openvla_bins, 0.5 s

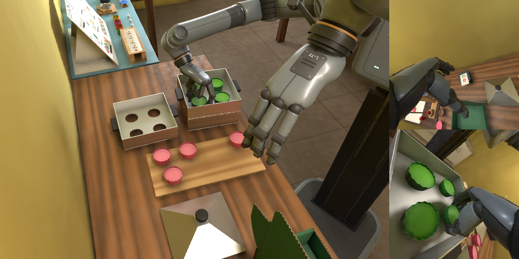R 15 -103 1135, -7 88 46, 89 27 -37, 50, tips 17 15 123, 27 80 124, 6 81 124, -13 42 57. L 132 -6 516, 0 69 72, 72 -50 48, 96, tips 17 13 122, 29 -106 123, 6 -107 125, -18 -107 121. Base. Camera 840, 0 -69 -72

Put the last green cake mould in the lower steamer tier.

128 128 130 128 128 128 157 127 112 129 128 137 129 128 138 129 128 128 129 128 128 128 128 128 128 255 128 128 128 128 128 128 128 128 128 128 128 128 128 128 128
